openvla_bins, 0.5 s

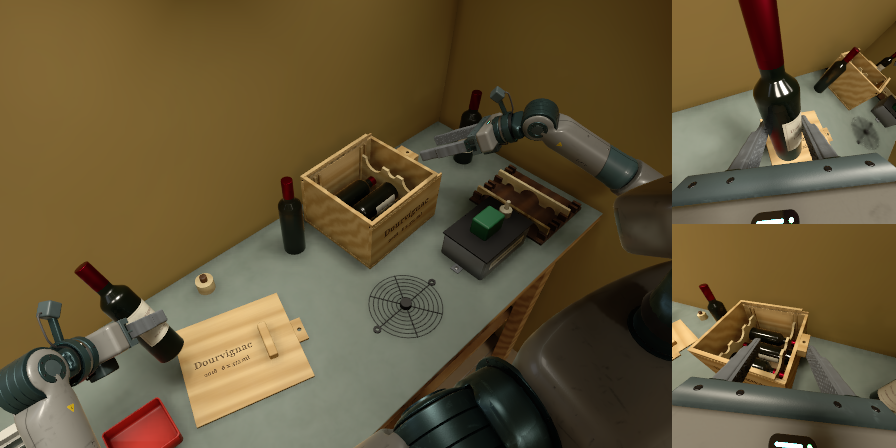R 242 -191 1210, -76 13 63, 50 -50 70, 86. L -357 189 908, 20 -9 98, 86 -45 -22, 58. Base. Camera 989, -2 -68 -73

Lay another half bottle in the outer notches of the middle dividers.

197 115 190 167 126 174 171 192 89 118 84 158 81 96 128 128 128
